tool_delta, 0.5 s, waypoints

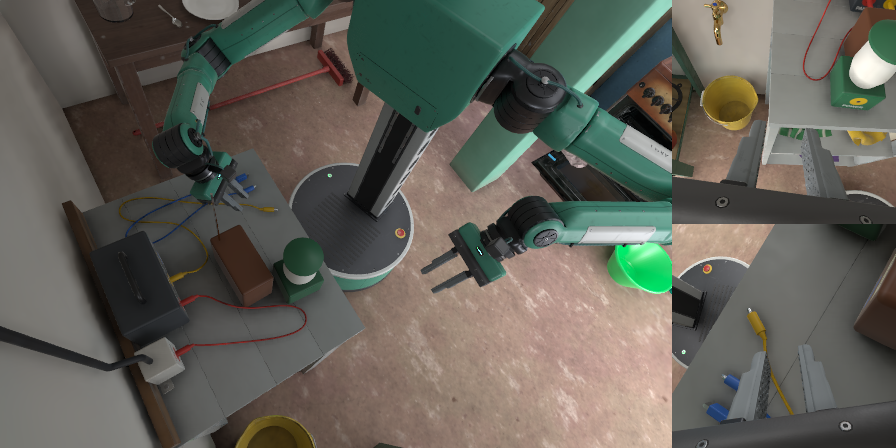R -81 839 459, 54 84 -7, -29 11 -95, 25. L 317 685 239, -63 71 -30, -43 0 90, 31. Base. Camera 923, 16 88 44, 98 -18 0

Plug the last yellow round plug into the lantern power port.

R517472519510495461500 L500500500
